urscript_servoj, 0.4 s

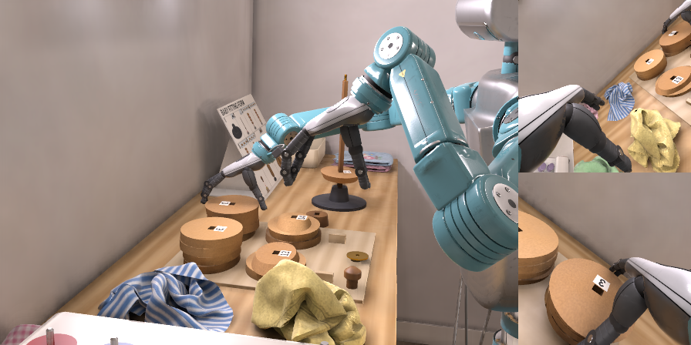R joints 88 31 -86 75 56 -50 54, 681 -138 850, 2 18 -98, 100 6 4, 96, tips 15 -27 114, 21 122 114, 4 122 116. L joints 57 66 -6 138 76 -109 49, 409 320 1052, 0 0 -100, -100 0 0, 96, tips 15 12 123, 21 -106 124, 4 -106 125. Torso joints 231. Base. Camera 313 1260 1289, 21 -95 -24, -98 -22 2
servoj([1.5369, 0.5352, -1.5044, 1.3116, 0.9849, -0.8699, 0.9412]) # right
rq_move(0) # right
set_thumb([0.015, -0.027, 0.114]) # right
set_index([0.021, 0.122, 0.114]) # right
set_middle([0.004, 0.122, 0.116]) # right
servoj([0.9905, 1.1567, -0.1128, 2.4057, 1.3215, -1.9025, 0.8478]) # left
rq_move(0) # left
set_thumb([0.015, 0.012, 0.123]) # left
set_index([0.021, -0.106, 0.124]) # left
set_middle([0.004, -0.106, 0.125]) # left
set_torso([0.231])
set_base([0.000, 0.000, 0.0000])

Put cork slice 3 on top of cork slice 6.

servoj([1.5368, 0.5347, -1.5044, 1.3103, 0.9849, -0.8697, 0.9407]) # right
set_thumb([0.015, -0.025, 0.115]) # right
set_index([0.021, 0.117, 0.117]) # right
set_middle([0.004, 0.110, 0.123]) # right
servoj([0.9910, 1.1561, -0.1137, 2.4049, 1.3210, -1.9026, 0.8474]) # left
